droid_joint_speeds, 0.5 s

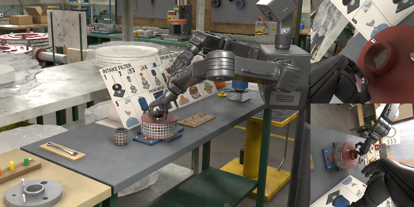R joints 95 59 -78 124 82 -57 -21, 491 -125 232, 53 -9 -84, 16 99 0, 72, tips 13 -3 104, 18 82 105, 4 81 105, -11 82 102, -23 82 89. L joints 108 38 -120 109 57 -60 70, 557 145 86, 2 18 -98, -98 19 1, 5, tips 14 -27 91, 15 -52 91, 6 -36 57, -8 -34 51, -18 -34 46. Torso joints 643. Base. Camera 387 1690 614, 11 -95 -28, -99 -12 1

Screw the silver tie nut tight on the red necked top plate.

[0.00, 0.00, 0.00, 0.00, -0.01, 0.00, 0.01, 0.10, 0.000, 0.000, 0.000, 0.000, 0.000, 0.000, 0.000, 0.000, 0.000, 0.000, 0.000, 0.000, 0.000, 0.000, 0.000, 0.25, -0.31, -0.34, -0.12, 0.33, -0.02, 0.52, 1.00, 0.005, -0.040, -0.020, 0.006, 0.031, -0.017, 0.000, 0.000, 0.003, -0.001, -0.001, 0.002, 0.000, 0.000, 0.003, 0.001, 0.000, 0.000, 0.002]
